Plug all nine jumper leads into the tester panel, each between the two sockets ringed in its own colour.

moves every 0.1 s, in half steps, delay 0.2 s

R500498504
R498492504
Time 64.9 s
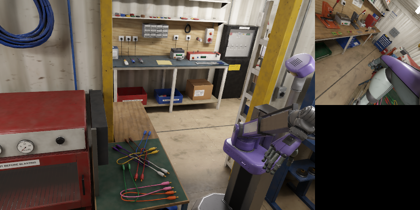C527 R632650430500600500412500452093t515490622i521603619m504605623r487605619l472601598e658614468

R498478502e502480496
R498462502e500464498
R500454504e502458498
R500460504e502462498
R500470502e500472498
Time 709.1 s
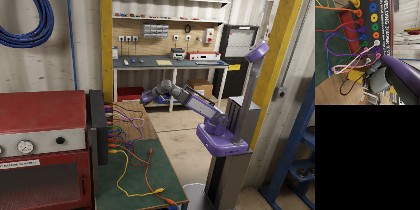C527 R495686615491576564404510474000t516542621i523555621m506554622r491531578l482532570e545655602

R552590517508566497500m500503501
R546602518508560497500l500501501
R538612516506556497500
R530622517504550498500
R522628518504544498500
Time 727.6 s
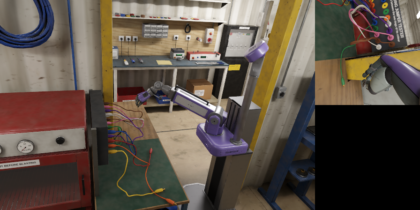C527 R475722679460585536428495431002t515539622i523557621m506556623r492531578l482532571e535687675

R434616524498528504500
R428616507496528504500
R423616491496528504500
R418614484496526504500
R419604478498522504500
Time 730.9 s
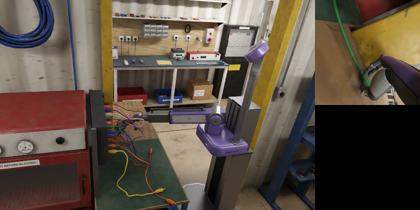C527 R438785685472585545407487466030t514525622i523570623m506571623r492531578l482532571e501738669

Rt502505500i500493499
Rt502505500i500493499m500495500
Rt502504500i500494499m500495500
Rt502500500i501500500m500495500
Ri500502500m500495500
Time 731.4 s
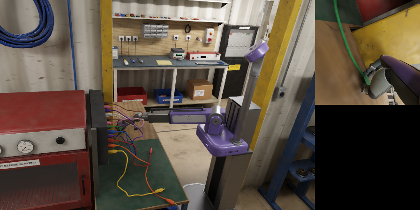C527 R438785685472585545407487466019t513529622i524562623m506565623r492531578l482532571e501738669

Rt502502500i500501500m500499500
Rt503513496i499494499m500495498r500500498l501500498
Rt504524491i498488497m499490495r500499496l502499496
Rt505530487i498485496m499485493
Rt503521492i498489497m499489495r500499496l502499496
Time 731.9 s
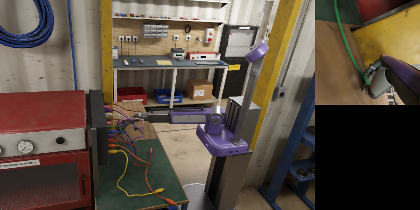C527 R438785685472585545407487465016t514531621i524562623m506562623r492531577l482532569e501738669

Rt503519493i498490498m500490496r500499496l502499496
Rr500499496
Rr500499496l501499496
Rr500499496l501500497
hold
Rr500499496l500500498
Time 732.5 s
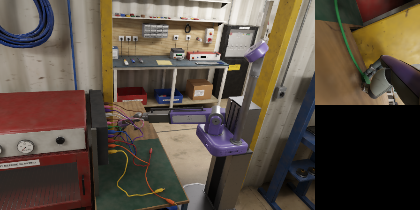C527 R438785685471585545407487466015t514531621i523562623m506562623r492529570l484530561e501738669

hold
Rt502519493r500499496l500500498
R502492502
R502480502500498500500
R514464503498492500500r500500497l500501499
R535446505496484498500
R563442510492472497500
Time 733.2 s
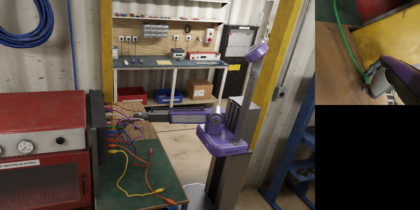C527 R438782686471585544408487464015t514531622i523561623m506562623r492528566l483530558e502736670

R591452511488458497500t503521492m499490495r499501498
R609466510486446497500t503524490i499488496m499488494
R617480505485440495500t503526488i498487496m499487493
R614488499485438493500t503527488i498486496m499486494
R612494491485438491500
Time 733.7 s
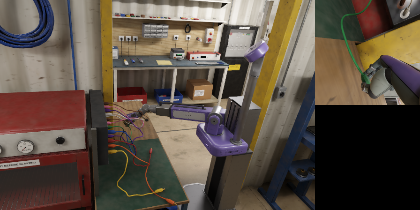C527 R460772687460589523427485434015t514532621i524561623m506562622r492529564l483531557e521726686

R611496481487438489500
R608496470489438487500
R602492456489440485500
R597488444491440485500
R588486431492442485500
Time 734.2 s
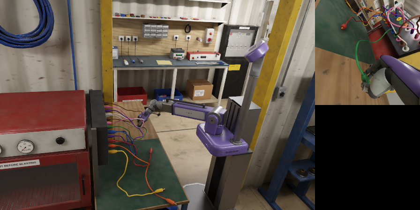C527 R487770679463593493469481407015t514532621i524562623m505562623r492529564l483531557e532724697

R581482418495442486500
R573476407497444486500
R564472397499448488500
R558466390499452490500
R549460385499456492500
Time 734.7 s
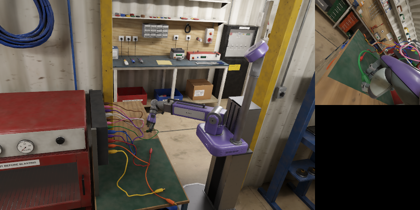C527 R507765658480595477513479403015t514532621i524562623m505562623r492529564l483531557e532720685

R541454382501460494500
R535448380502462496500
R529440381502468496500t502526488i498485495m501486493
R521432381504476496500
R513424386504480500500
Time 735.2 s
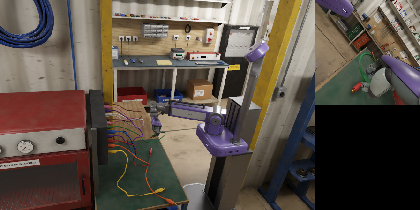C527 R518753628493596474543480412015t514532621i524562623m505562623r492529564l483531557e531710659

R508418391503480506500
R498414398497480514500
R490406400496482520500i497487496
R483402407496486522500
R473400412496492522500
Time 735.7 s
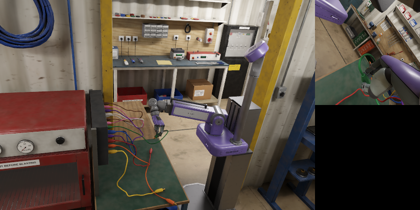C527 R518733601489596475559486421015t513531621i524560622m507562623r492529564l483531557e529691635

R462400419498498522500
R449402427498502522500
R435408434500506522500
R420412439500512522500
R406420447502516522500
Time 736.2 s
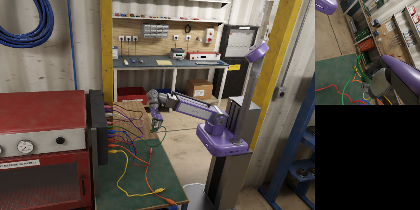C527 R507708581472593475563498422015t513532621i524561622m507562623r492529564l483531557e524669618

R397430456504520522500
R388442463504522520500
R383452469506526518500
R377464474508528515500t505526489m498485493
R371472476509528513500
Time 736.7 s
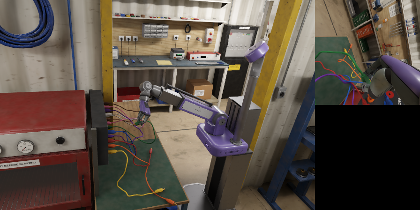C527 R480691570453587485548511413015t512532621i524561622m507562623r492529564l483531557e510653606

R377486478509526511500
R392500482507522509500
R420512488505516508500
R451518497502510504500
R478516500
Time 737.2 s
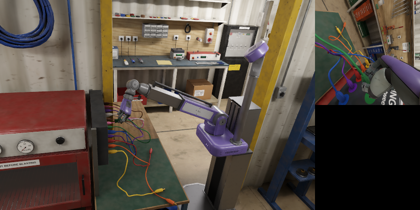C527 R452689564445584501529520406015t513532621i524561622m506562623r492529564l483531557e490649596

R492508503500502502500t504523491i498488497m499487494
Rt503518493i498491497m499490495l501500500
hold
hold
Rm500490496
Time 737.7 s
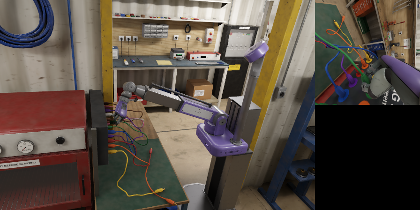C527 R449692564445583503527521406015t513531621i523561623m506562622r492529564l483531556e488651595

hold
R502496504
hold
hold
R502498504
hold
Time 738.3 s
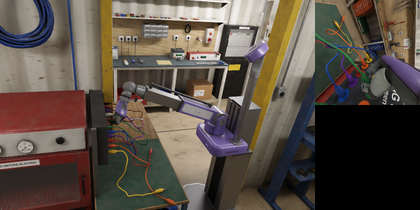C527 R449691564445583503527521406015t513531621i523561623m506562622r492529564l483531556e488651595

hold
R500498502
R494498501
R490498501
R490498501
R492498499
R492496499
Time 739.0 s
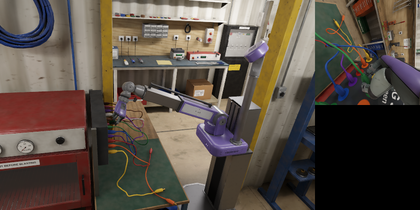C527 R447692564445583503527521406015t513531621i523561623m506562622r492529564l483531556e487651595

R492496499
R492496501
R494498501t504520493i499490497m499489495
R494498501t504523491i498489496m499488494
Rt504525490i498487496m499486494
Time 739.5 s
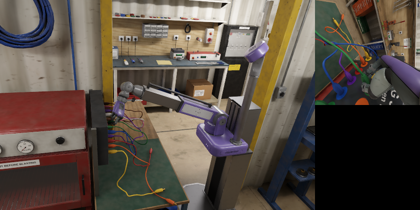C527 R445692563445583503527521406015t513531621i524561623m506562622r492529564l483531556e484651594

Rt504527489i498486496
R498498504i498486496
Rt504526489
hold
hold
